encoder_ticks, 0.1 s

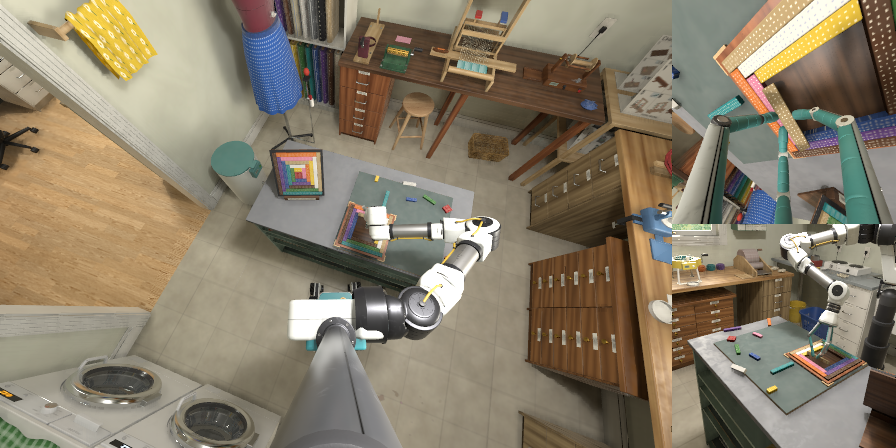R joints 71 53 -113 125 31 -70 -8, 500 -192 60, 38 -5 -92, -14 98 -11, 21, tips 0 -15 199, 18 10 200, -13 6 198. Torso joints 487. Base. Camera 32 -10 1166, 36 0 -93, -1 -100 0
2853,2646,757,3476,2406,1256,1961,21,0,-15,199,18,10,200,-13,6,198,487,0,0,2048

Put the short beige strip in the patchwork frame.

2851,2644,755,3471,2403,1258,1959,6,0,-11,198,9,4,197,-7,5,197,487,0,0,2048
